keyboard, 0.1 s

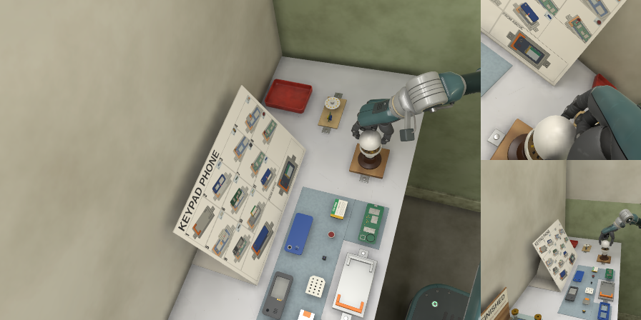R 133 1025 649, -1 100 0, -94 0 35, 30, tips 15 17 125, 15 82 126, 6 44 64, -10 42 57, -22 42 51. Base. Camera 1148, -18 84 51, 98 20 0

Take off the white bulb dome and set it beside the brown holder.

> d5 r2 w10 e2 x14 thumb 0 3 -2 index 0 -5 -2
